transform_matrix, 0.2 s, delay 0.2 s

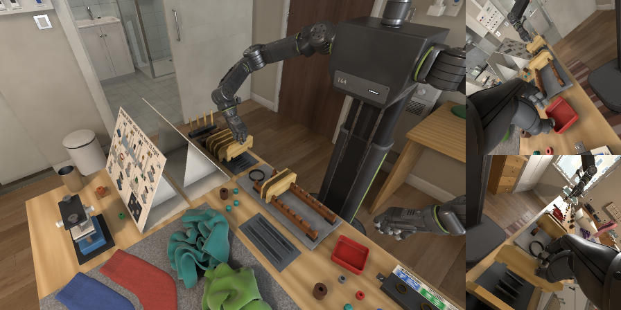R 400 -273 123, 1 0 -100, -2 100 0, 3, tips 12 31 105, 21 46 106, 6 47 105, -8 34 52, -17 33 47. L 375 328 161, 1 1 -100, -21 98 0, 24, tips 13 -21 104, 20 -58 106, 5 -57 105, -8 -34 55, -18 -32 50. Base. Camera 907 366 734, -45 -62 -65, -80 60 -2
right matrix: -1.000 -0.015 0.005 0.400 -0.015 1.000 -0.005 -0.273 -0.005 -0.005 -1.000 0.123; gripper: 0.003; thumb: 0.012 0.031 0.105; index: 0.021 0.046 0.106; middle: 0.006 0.047 0.105; ring: -0.008 0.034 0.052; little: -0.017 0.033 0.047
left matrix: -0.978 -0.208 0.009 0.375 -0.207 0.978 0.005 0.328 -0.010 0.003 -1.000 0.161; gripper: 0.024; thumb: 0.013 -0.021 0.104; index: 0.020 -0.058 0.106; middle: 0.005 -0.057 0.105; ring: -0.008 -0.034 0.055; little: -0.018 -0.032 0.050
base: 0.000 0.000 0.000

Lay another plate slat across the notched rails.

right matrix: -1.000 -0.017 0.001 0.403 -0.017 1.000 0.012 -0.162 -0.001 0.012 -1.000 0.154; gripper: 0.000; thumb: 0.014 0.049 0.098; index: 0.018 0.037 0.103; middle: 0.005 0.040 0.102; ring: -0.008 0.034 0.049; little: -0.018 0.034 0.044
left matrix: -0.978 -0.208 0.009 0.375 -0.207 0.978 0.004 0.328 -0.010 0.002 -1.000 0.160; little: -0.017 -0.032 0.050
